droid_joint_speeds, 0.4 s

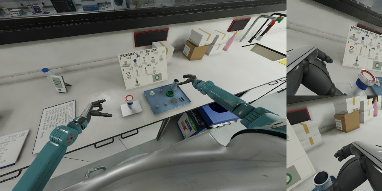R joints 8 54 -17 74 35 -14 90, 535 -507 125, 66 45 -60, 57 -82 0, 96, tips 16 -11 123, 21 105 124, 4 106 125. L joints 4 32 -29 114 32 -32 69, 435 81 174, 17 -85 -50, -98 -19 0, 72, tips 15 12 123, 16 -106 124, 6 -44 74. Torso joints 502. Base. Camera 92 -25 653, 59 -20 -78, -33 -95 0

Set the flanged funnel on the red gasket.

[0.15, -0.13, -0.12, -0.21, -0.01, 0.08, -0.08, 0.21, -0.001, 0.043, 0.005, 0.000, -0.040, 0.005, 0.000, -0.027, 0.001, 0.00, 0.00, 0.00, 0.00, 0.00, 0.00, 0.00, 0.25, 0.000, 0.000, 0.000, 0.000, 0.000, 0.000, 0.000, 0.000, 0.000, 0.000, 0.000, 0.000, 0.000]
